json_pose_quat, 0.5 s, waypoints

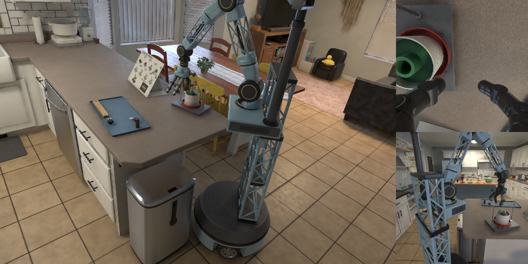R 512 -230 180, 0 1 -100, 49 87 1, 52, tips 0 -39 176, 30 124 158, 0 36 178, -30 124 158. Base. Camera 248 1515 923, 6 -85 -52, -99 -13 10
{"arm": {"position": [0.512, -0.230, 0.180], "rotation": [0.000, -0.254, -0.967, -0.003], "gripper": 0.052, "thumb": [0.000, -0.039, 0.176], "index": [0.030, 0.124, 0.158], "middle": [0.000, 0.036, 0.178], "ring": [-0.030, 0.124, 0.158]}, "base": [0.000, 0.000, 0.000]}

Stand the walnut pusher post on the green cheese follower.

{"arm": {"position": [0.599, -0.113, 0.178], "rotation": [-0.001, -0.254, -0.967, -0.006], "index": [0.030, 0.124, 0.157], "ring": [-0.030, 0.124, 0.157]}}
